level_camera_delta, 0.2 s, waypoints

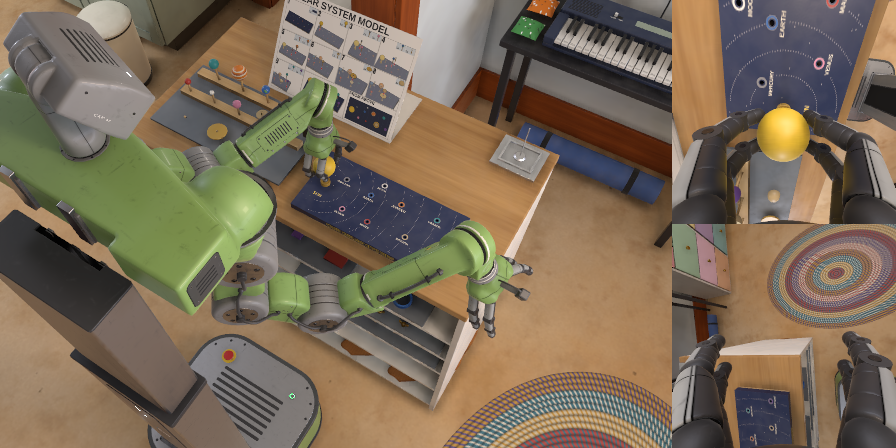R 298 1184 537, 42 91 4, -56 29 -78, 126, tips 18 -74 147, 18 74 147, -18 74 147, -18 -74 147. L -73 1306 963, 0 100 0, -45 0 -89, 41, tips 18 28 146, 18 -29 146, -18 -29 146, -18 28 146. Base. Camera 2260, -3 85 52, 100 3 0

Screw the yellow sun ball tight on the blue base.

R500500500 L500500499500523500485t500492498i500515496m500515496r500486496 B500500500
